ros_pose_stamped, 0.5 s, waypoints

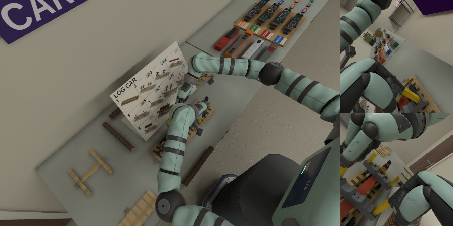R 584 -45 990, 0 18 -98, -2 98 18, 0, tips 18 37 68, 15 39 104, 5 37 63. L 483 -59 989, 0 -17 -98, -2 98 -17, 0, tips 18 -37 67, 15 -38 104, 5 -37 62. Base. Camera 301 310 1711, 36 -34 -87, -74 -67 -4
right_pose: {position: {x: 0.5837, y: -0.0445, z: 0.9896}, orientation: {x: -0.011, y: 0.996, z: 0.089, w: 0.000}}
right_gripper: {position: 0.0000}
right_thumb: {thumb_x: 0.0178, thumb_y: 0.0369, thumb_z: 0.0675}
right_index: {index_x: 0.0146, index_y: 0.0390, index_z: 0.1042}
right_middle: {middle_x: 0.0053, middle_y: 0.0370, middle_z: 0.0626}
left_pose: {position: {x: 0.4835, y: -0.0593, z: 0.9895}, orientation: {x: -0.010, y: 0.996, z: -0.088, w: 0.001}}
left_gripper: {position: 0.0000}
left_thumb: {thumb_x: 0.0176, thumb_y: -0.0370, thumb_z: 0.0674}
left_index: {index_x: 0.0148, index_y: -0.0380, index_z: 0.1038}
left_middle: {middle_x: 0.0050, middle_y: -0.0368, middle_z: 0.0623}
base: {forward: 0.0000, left: 0.0000, turn_left: 0.000}

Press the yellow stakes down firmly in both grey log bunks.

right_pose: {position: {x: 0.5848, y: -0.0500, z: 0.9863}, orientation: {x: -0.011, y: 0.996, z: 0.088, w: 0.000}}
right_thumb: {thumb_x: 0.0180, thumb_y: 0.0373, thumb_z: 0.0674}
right_index: {index_x: 0.0134, index_y: 0.0465, index_z: 0.1057}
right_middle: {middle_x: 0.0055, middle_y: 0.0364, middle_z: 0.0632}
left_pose: {position: {x: 0.4848, y: -0.0541, z: 0.9864}, orientation: {x: -0.011, y: 0.996, z: -0.087, w: 0.001}}
left_thumb: {thumb_x: 0.0180, thumb_y: -0.0373, thumb_z: 0.0679}
left_index: {index_x: 0.0138, index_y: -0.0436, index_z: 0.1059}
left_middle: {middle_x: 0.0050, middle_y: -0.0368, middle_z: 0.0622}
base: {forward: 0.0000, left: 0.0001, turn_left: 0.000}
